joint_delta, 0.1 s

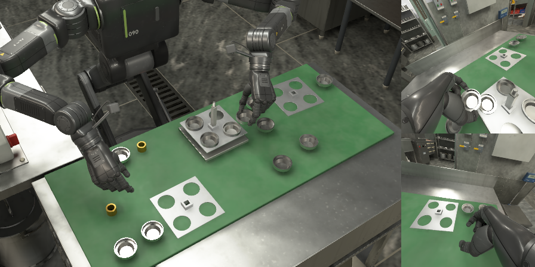R joints 87 69 -83 100 -107 48 -119, 567 -310 91, 12 44 -89, 97 -26 0, 23, tips 15 20 125, 15 73 126, 6 43 74, -10 40 66, -21 40 60. L joints 86 44 -75 103 69 -61 55, 546 93 111, -6 -33 -94, -98 21 -1, 33, tips 15 -13 124, 15 -78 125, 6 -44 65, -10 -42 58, -21 -41 52. Torso joints 246. Base. Camera 1326 -574 1079, -58 38 -72, 54 84 1

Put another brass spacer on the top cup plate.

R477522503429581453382499t500500500i500500500m500500500r500500500l500500500 L496531500613481478571485t500492499i501507499m500500500r500500500l500501501 B500500500
